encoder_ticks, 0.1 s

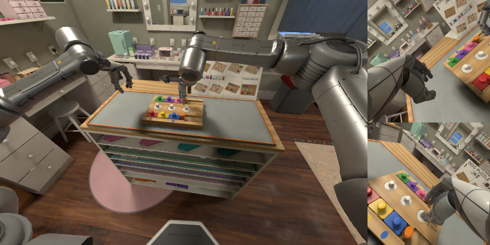R joints 96 39 -75 93 -116 74 -108, 652 32 981, 6 3 -100, 99 13 6, 31, tips 15 27 134, 25 74 136, 7 75 135, -11 43 71. L joints 55 70 -33 115 69 -78 38, 666 313 1025, 4 -1 -100, -97 26 -4, 34, tips 15 -26 134, 26 -76 135, 7 -76 135, -11 -43 71. Torso joints 620. Camera 138 6 1322, 71 3 -70, 5 -100 0
3144,2493,1192,3103,731,2890,815,31,15,27,134,25,74,136,7,75,135,-11,43,71,2679,2844,1667,3359,2828,1158,2482,34,15,-26,134,26,-76,135,7,-76,135,-11,-43,71,620

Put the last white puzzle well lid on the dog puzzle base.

3133,2589,1200,3169,760,2884,783,31,15,27,134,25,74,136,7,75,135,-11,43,70,2679,2844,1667,3358,2828,1158,2482,34,15,-26,134,26,-76,135,7,-76,135,-11,-43,71,621
